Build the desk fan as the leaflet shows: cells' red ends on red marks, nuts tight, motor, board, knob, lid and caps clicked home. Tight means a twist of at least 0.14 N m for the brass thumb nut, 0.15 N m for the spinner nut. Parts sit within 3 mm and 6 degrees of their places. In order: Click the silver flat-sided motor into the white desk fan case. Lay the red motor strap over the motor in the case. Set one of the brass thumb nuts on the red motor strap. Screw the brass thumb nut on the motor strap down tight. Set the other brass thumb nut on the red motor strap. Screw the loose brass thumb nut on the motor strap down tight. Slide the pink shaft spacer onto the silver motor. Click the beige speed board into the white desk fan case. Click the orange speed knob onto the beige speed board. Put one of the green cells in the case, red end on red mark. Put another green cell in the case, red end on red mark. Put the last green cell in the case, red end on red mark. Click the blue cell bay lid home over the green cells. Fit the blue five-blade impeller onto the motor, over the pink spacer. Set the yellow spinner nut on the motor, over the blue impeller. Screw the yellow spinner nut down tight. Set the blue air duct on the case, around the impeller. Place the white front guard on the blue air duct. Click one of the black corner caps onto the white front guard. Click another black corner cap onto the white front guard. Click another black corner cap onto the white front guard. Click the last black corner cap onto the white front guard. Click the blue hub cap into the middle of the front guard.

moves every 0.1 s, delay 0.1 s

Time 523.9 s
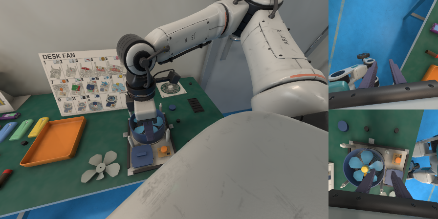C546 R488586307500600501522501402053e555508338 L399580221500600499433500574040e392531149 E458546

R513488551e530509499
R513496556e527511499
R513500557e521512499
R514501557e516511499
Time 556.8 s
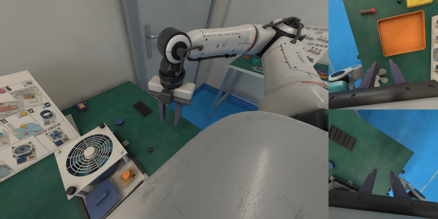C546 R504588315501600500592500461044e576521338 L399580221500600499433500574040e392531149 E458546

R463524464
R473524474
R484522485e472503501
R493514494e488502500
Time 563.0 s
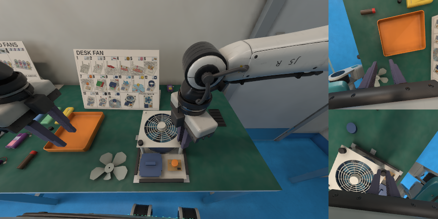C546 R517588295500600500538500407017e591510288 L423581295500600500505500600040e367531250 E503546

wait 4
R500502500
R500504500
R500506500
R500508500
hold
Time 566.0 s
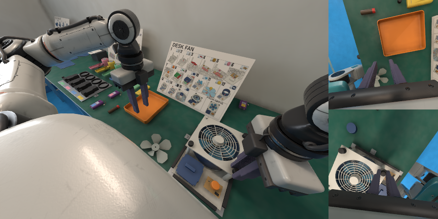C546 R553588272500600500475500403027e608510223 L478580329499600500564500577040e406531327 E540546

hold
R500498499 L499501502500500500504
R503489496 L493504513
R509480492500500500512 L487508527
R520481481 L480511540
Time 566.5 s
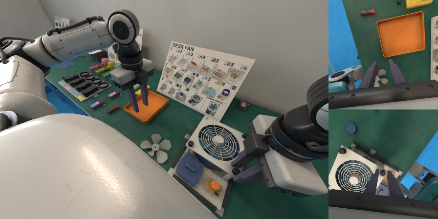C546 R553586271500600500475500403028e609510221 L477581332499600500564500577044e404532326 E540546

R531487470 L476514549
R538493465 L474515553
R540497463e516509443 L474515555
R540499462e511511441 L473515555
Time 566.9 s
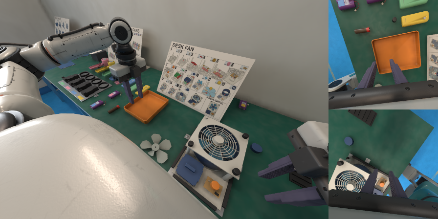C546 R566580260500600501475501403040e616510203 L467587352500600499564501577044e400534323 E540546

R540500462e507516441 L473516555
R541500461e502520442 L475518553
R541500461e497521443 L478520549
R541501462e492521447 L483522536
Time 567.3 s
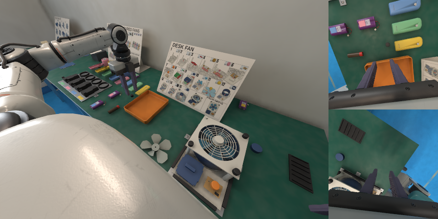C546 R583580243499600501475501403040e619517177 L455594376500600498564501577044e402535324 E540546

R539501463 L489521522502500500500
R535500467 L496513511
R528500474
R516500485
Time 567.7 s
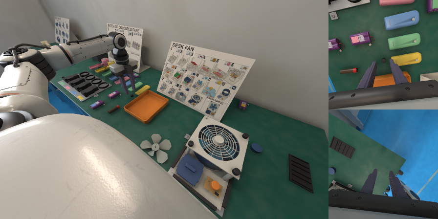C546 R599580228499600501475501403040e614527155 L450602386500600499564501577044e405536327 E540546

R506500495
hold
hold
L507491501
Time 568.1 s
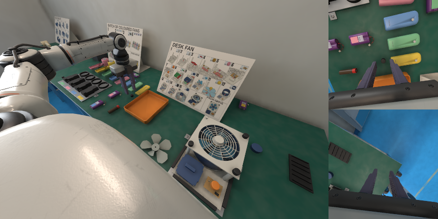C546 R604580224500600500475500403040e613529151 L450602387500600500564500577044e405536326 E540546

L517482502
L533485504
L546493506e532492519
L550500507e536494520
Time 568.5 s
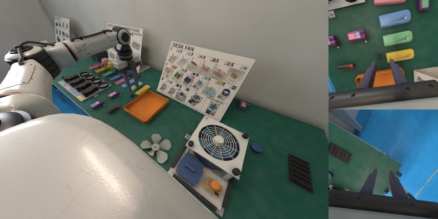C546 R604580224500600500475500403040e613529151 L458597388500600500564500577044e410535330 E540546

L547504508e534498516
R500500500 L534513505
L519517503
L508512501
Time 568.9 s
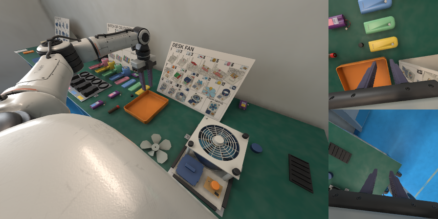C546 R604580224500600500475500403040e613529151 L477599390499600500564501577044e424534337 E540546

L502504500
hold
hold
L491490499500493499500
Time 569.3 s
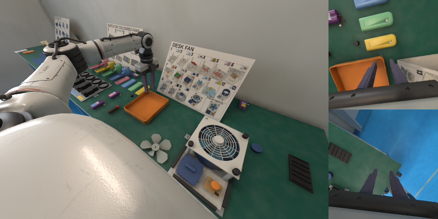C546 R604580224500600500475500403040e613529151 L479602391500600500564500577044e426535338 E540546

L482482498500485500500
L474485496500476500500
L471493496500469500500
L469498496500465500500
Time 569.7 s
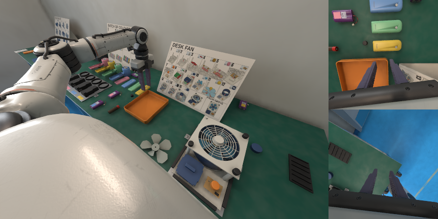C546 R604580224500600500475500403040e613529151 L472597390500600500546500589044e420534336 E540546

L469500495499465500500
L469502495499465500500
L469505496500466500500
L474512496500473500500
